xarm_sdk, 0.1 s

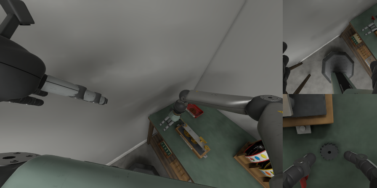R 513 -178 33, 0 0 -100, -63 77 0, 44, tips 0 -32 145, 23 102 129, 0 30 147, -23 103 129. L 244 195 593, 42 0 -91, 0 -100 0, 126, tips 0 76 145, 23 -74 147, 0 -74 147, -23 -74 147. Base. Camera 132 13 753, 66 10 -74, 15 -99 0
right.set_servo_cartesian([512.6, -178.5, 32.8, -179.9, 0.3, -140.8])
right.set_gripper_position(298)
right.move_thumb(0.0, -31.8, 145.0)
right.move_index(23.0, 102.1, 129.3)
right.move_middle(0.0, 30.1, 146.6)
right.move_ring(-23.0, 102.5, 129.0)
left.set_servo_cartesian([243.6, 195.0, 593.4, -179.9, -24.9, 0.3])
left.set_gripper_position(850)
left.move_thumb(0.0, 75.7, 144.9)
left.move_index(23.0, -74.1, 146.5)
left.move_middle(0.0, -74.1, 146.5)
left.move_ring(-23.0, -74.1, 146.5)
base.move(0.0, 0.0, 0.0)

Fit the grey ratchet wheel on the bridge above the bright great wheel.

right.set_servo_cartesian([512.6, -178.4, 20.0, -180.0, 0.2, -140.7])
right.set_gripper_position(249)
right.move_thumb(0.0, -26.8, 145.0)
right.move_index(23.0, 102.2, 129.2)
right.move_middle(0.0, 25.1, 146.6)
right.move_ring(-23.0, 102.7, 128.9)
left.set_servo_cartesian([243.5, 195.2, 593.4, -179.9, -24.9, 0.3])
base.move(0.0, -0.1, 0.0)
